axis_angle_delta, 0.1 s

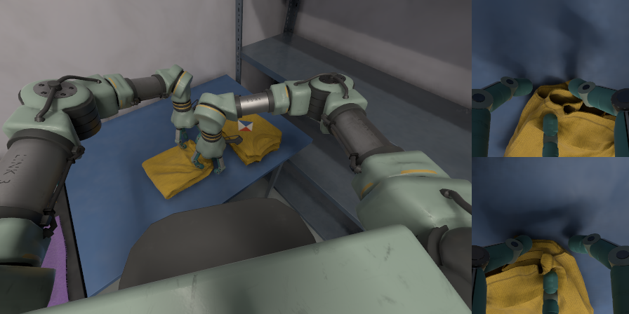R 447 6 26, -1 14 -99, -90 44 7, 46, tips 0 -31 147, 27 15 146, -27 16 146. L 579 78 25, -11 8 -99, -11 -99 -7, 46, tips 0 31 147, 27 -15 147, -27 -15 147. Base. Head -12 54. Camera 98 -15 551, 57 -12 -82, -20 -98 0

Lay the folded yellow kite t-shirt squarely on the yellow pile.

right position: 0.0 0.0 -0.3; gripper: 4.6; thumb: 0.0 0.0 0.0; index: 0.0 0.0 0.0; middle: 0.0 0.0 0.0
left position: 0.1 0.0 -0.3; gripper: 4.6; thumb: 0.0 0.0 0.0; index: 0.0 0.0 0.0; middle: 0.0 0.0 0.0
base: 0.0 0.0 0.0
head: -0.1 0.0
